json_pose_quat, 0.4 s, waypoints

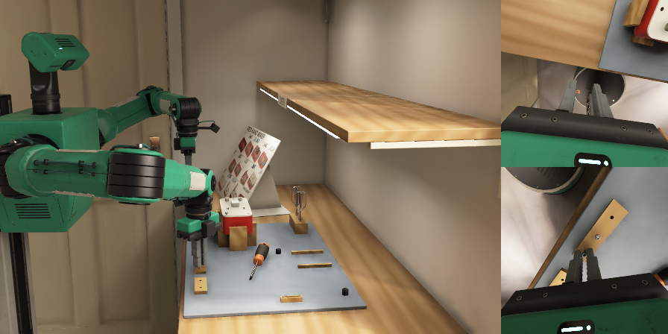R 468 -145 39, 0 0 -100, 63 77 0, 8. L 401 277 178, 0 0 -100, 11 -99 0, 26. Base. Camera 595 -1499 577, 0 98 -21, 100 -1 -1
{"right": {"position": [0.468, -0.145, 0.039], "rotation": [0.002, -0.336, -0.942, -0.001], "gripper": 0.008}, "left": {"position": [0.401, 0.277, 0.178], "rotation": [0.000, -0.999, -0.053, 0.002], "gripper": 0.026}, "base": [0.000, 0.000, 0.000]}

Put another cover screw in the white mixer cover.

{"right": {"position": [0.495, -0.109, 0.120], "gripper": 0.000}}
